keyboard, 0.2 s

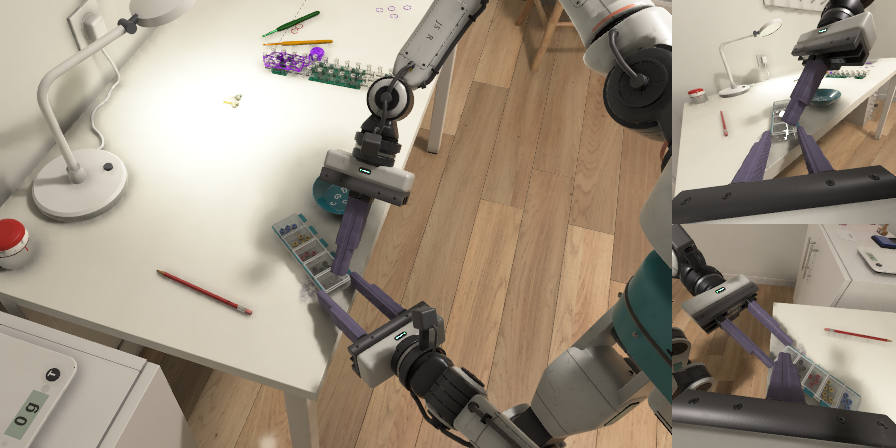R 3 799 558, -28 74 -61, -91 0 42, 0. L 4 821 527, -54 29 79, 83 0 56, 48. Camera 1578, 0 78 62, 100 0 0

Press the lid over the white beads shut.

R> a5 r16 w3 i5 q7 z40 L> x8
